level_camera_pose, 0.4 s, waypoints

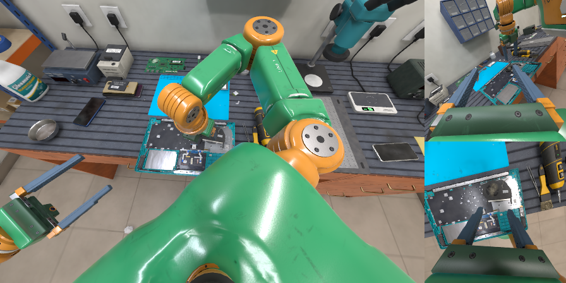R -24 398 210, 11 95 28, 93 0 -38, 56. L -263 311 62, 68 7 73, 68 31 -66, 80. Camera 1280, 0 91 42, 100 0 0
R494600303511595528593500462056 L434578266568507573568531434080

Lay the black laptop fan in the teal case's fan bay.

done
